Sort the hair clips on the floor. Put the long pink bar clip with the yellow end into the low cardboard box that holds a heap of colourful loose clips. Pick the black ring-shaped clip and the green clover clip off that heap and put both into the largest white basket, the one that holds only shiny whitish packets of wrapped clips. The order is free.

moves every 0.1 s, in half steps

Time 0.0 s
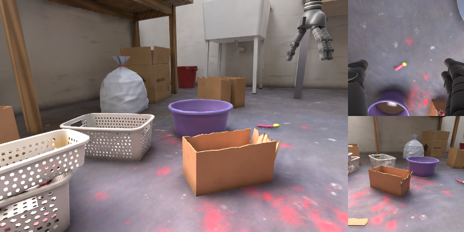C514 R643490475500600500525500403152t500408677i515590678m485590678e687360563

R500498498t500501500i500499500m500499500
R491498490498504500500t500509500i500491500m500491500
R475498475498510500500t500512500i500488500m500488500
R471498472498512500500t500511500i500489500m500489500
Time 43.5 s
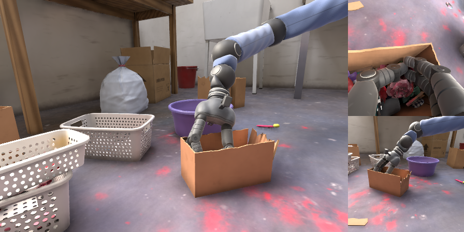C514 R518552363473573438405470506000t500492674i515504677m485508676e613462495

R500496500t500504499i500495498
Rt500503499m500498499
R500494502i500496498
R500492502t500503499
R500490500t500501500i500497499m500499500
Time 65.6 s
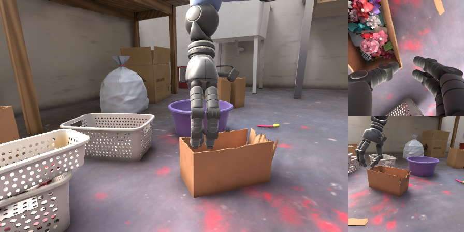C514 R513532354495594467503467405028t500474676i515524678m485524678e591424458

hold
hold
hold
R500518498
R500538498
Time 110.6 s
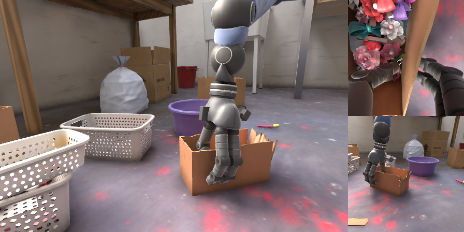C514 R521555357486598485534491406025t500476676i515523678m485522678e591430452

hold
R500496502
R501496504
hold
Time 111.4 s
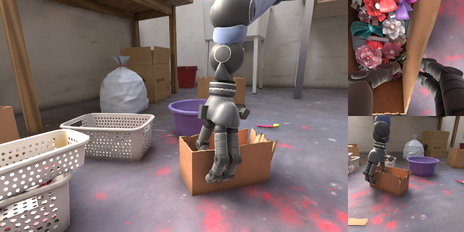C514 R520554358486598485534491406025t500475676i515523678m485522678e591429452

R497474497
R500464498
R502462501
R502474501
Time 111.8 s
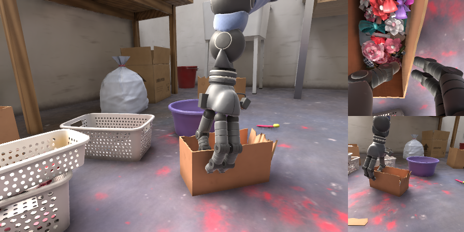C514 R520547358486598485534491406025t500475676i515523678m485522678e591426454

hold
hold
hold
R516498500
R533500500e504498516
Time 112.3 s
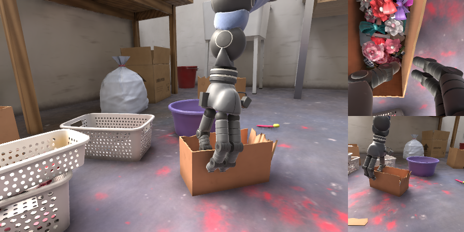C514 R522547357486598485534491406025t500475676i515523678m485522678e591425454

R542508502
R541514500
R529520499
R514520499
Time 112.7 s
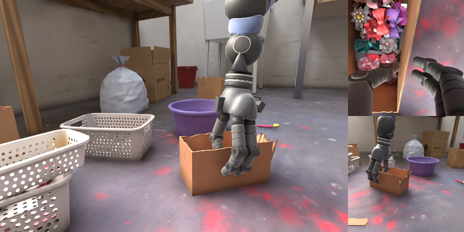C514 R529551357486598485534491406025t500475676i515523678m485522678e592426458

R506512501
hold
hold
hold
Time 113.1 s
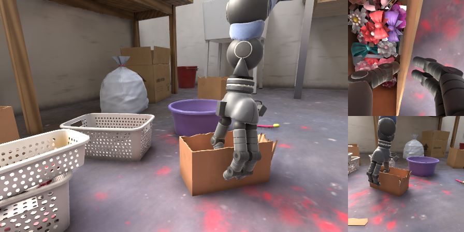C514 R530553358486598485534491406025t500475676i515523678m485522678e592428458

R500498500
R500502500
R500504500
R500506500
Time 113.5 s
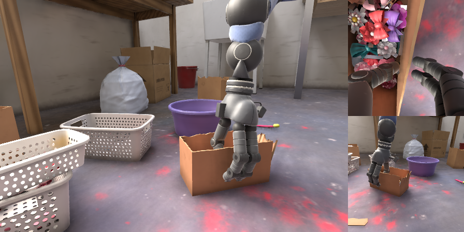C514 R530554358486598485534491406025t500475676i515523678m485522678e592428458

R502504500
R502502500
hold
Rt500501500
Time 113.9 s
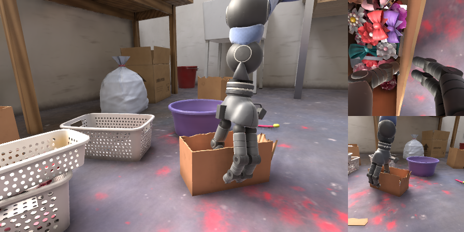C514 R530555358486598485534491406025t500475676i515523678m485522678e592429458

hold
hold
R496498499
R491498498
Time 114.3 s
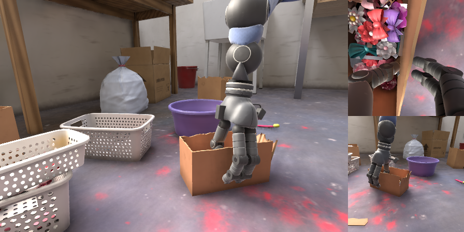C514 R529555357486598485534491406024t500476676i515523678m485522678e592429457

R491498498t500499500
R492498500
R490500502
R490500502
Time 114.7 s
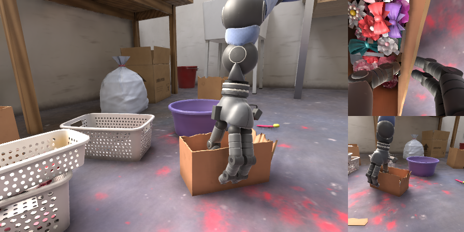C514 R527555358486598485534491406024t500476676i515523678m485522678e591429456

hold
Rt500499501
hold
Rt500499501
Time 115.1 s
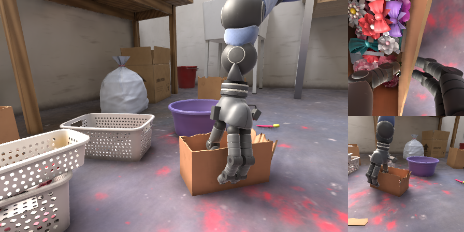C514 R527555358486598485534491406024t500476676i515523678m485522678e591429456

hold
R500496500
R500488500
R500480502t500498500
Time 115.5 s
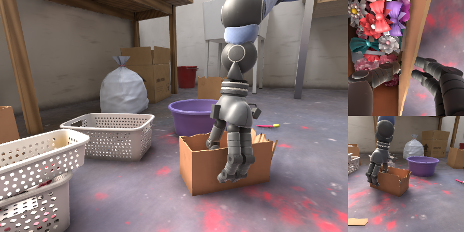C514 R527554358486598485534491406025t500476677i515523678m485522678e591429456

R500470502t500499500
R499468502t500500499
R499476502
Rt500501500
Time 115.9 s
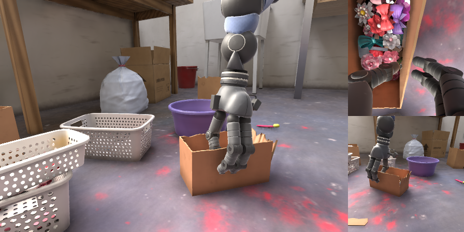C514 R527549358486598485534491406025t500475676i515523678m485522678e592426458

hold
hold
hold
R500470498e497486497
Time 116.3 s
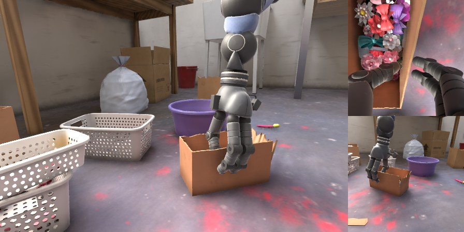C514 R527549358486598485534491406025t500476677i515523678m485522678e591426458

R498442499t500503500i500497500m500497500e499466502
R496426501500506498500t500503499i500499500m500499500
R496430501497514495500t500503500i500498500m500498500
R497454503496522493500t500503499i500499500m500499500
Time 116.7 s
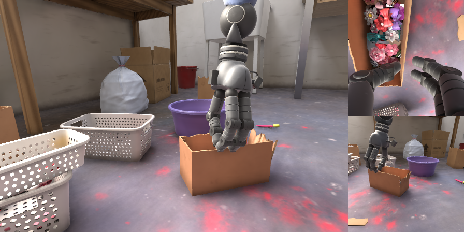C514 R526534359487598484526488404020t500479676i515521678m485521678e592419460

R497476505496530491500t500506498i500496499m500496499
R497490503494534491500t500501500i500499500m500499500
R497492505494534491500t500504499i500497499m500497499
R497492505494534491500t500497502i500500501m500501501
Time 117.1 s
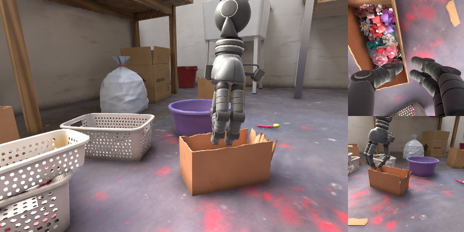C514 R525532359489598483500483402014t500482675i515519677m485519677e592421462

R499496504494534491500t500497501e501514506
R499498506494534491500i500501501
R498496507494534491500
R498494507492534492500
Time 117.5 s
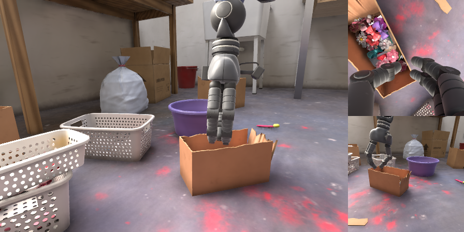C514 R525532361491598480473479406018t500479677i515519678m485520678e593423464

R497496505492534492500
R497498505494534491500
R499498504494534491500
R499496504494534491500e504512509
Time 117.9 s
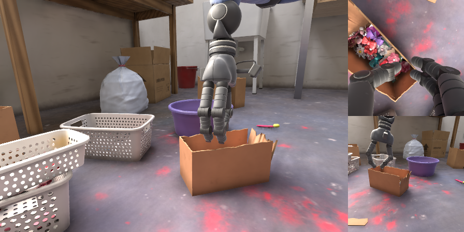C514 R525532362492597477447476418018t500479677i515519678m485520678e594427467

R497496505494534491500
R497498505494534491500
R499500506492534492500
R497496505492534494500
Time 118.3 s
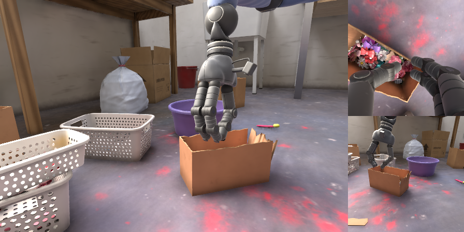C514 R524532363492596474426477437019t500479677i515519678m485520678e595430470

R497496505494534491500
R499498504494532491500
R499496506494534491500
R499496506494534491500
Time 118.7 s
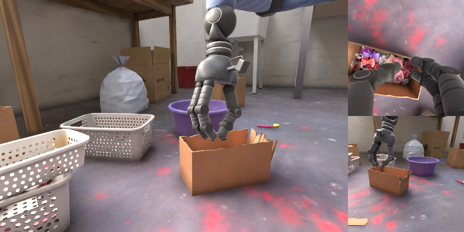C514 R523532364492595471411480460019t500479677i515519678m485520678e596434473

R499500504492534492500e505516511
R499500504492534492500
R497498505494534491500
R498502507494534491500
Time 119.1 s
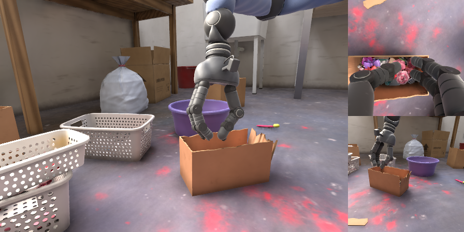C514 R523533365490594468402485486019t500479677i515519678m485520678e598437476

R499504506494534491500
R499506504494532493500
R499512502494528493500
R500532502495520495500
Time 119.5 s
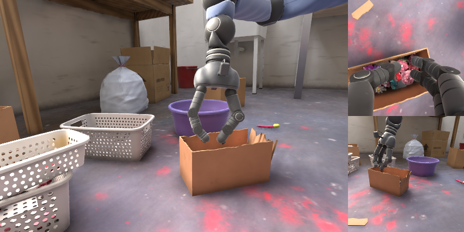C514 R522536366488593466401491509019t500479677i515519678m485520678e600442478

R500548498e505528497
R501554498500502500500
R501542498
R502524501
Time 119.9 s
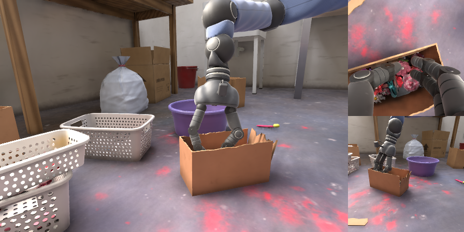C514 R523547366489593466401492511019t500479677i515519678m485520678e600447477

hold
hold
hold
R500498500
R500502498
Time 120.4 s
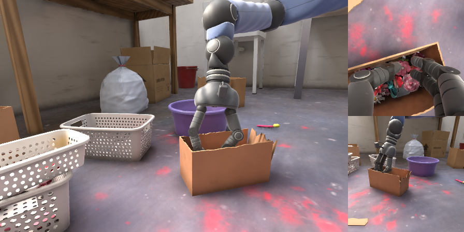C514 R522547366488593466401492511019t500479677i515519678m485520678e601448477

R501506496
R501508498
R501508498
R501506498
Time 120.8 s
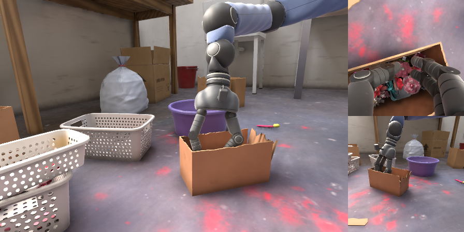C514 R523549365488593466401492511019t500479677i515519678m485520678e601449476

R501506498
R500508498
R500508498
R501508498
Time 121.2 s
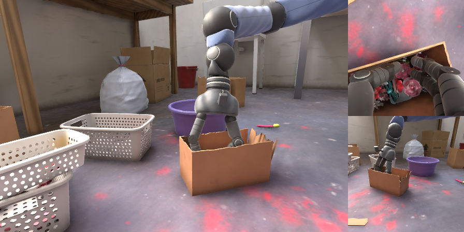C514 R522552365488593466401492511019t500479677i515519678m485520678e601451476

R501508496
R501508496
R501506498
R500506498
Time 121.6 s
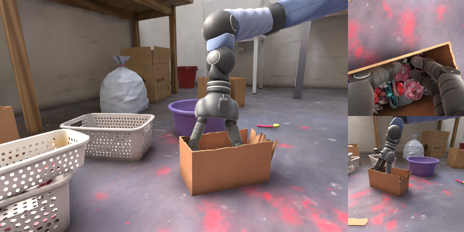C514 R523554364488593466401492511019t500479677i515519678m485520678e601452475

R500504498
hold
hold
Rt500503500i500496500m500496500
